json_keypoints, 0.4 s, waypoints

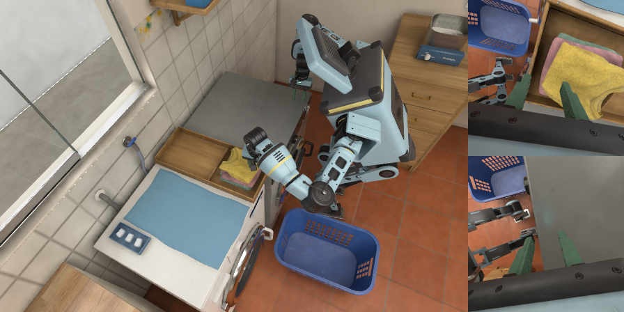R 330 -54 938, -1 27 -96, 99 -12 -4, 40. L 436 424 970, 1 -3 -100, 99 -10 1, 49. Base. Camera 244 1070 2023, 24 -53 -82, -95 -28 -10
{"right": {"points": [330.7, -86.3, 1053.5, 300.2, -50.4, 939.1, 359.7, -57.8, 936.7]}, "left": {"points": [434.2, 427.7, 1090.2, 469.8, 420.1, 970.8, 401.4, 427.2, 969.8]}, "base": [0.0, 0.0, 0.000]}

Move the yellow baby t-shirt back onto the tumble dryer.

{"right": {"points": [330.6, -86.3, 1053.5, 300.2, -50.4, 939.1, 359.6, -57.8, 936.6]}, "left": {"points": [446.0, 433.0, 1085.6, 476.1, 422.4, 965.3, 413.6, 442.8, 965.9]}, "base": [-0.1, -0.1, 0.000]}
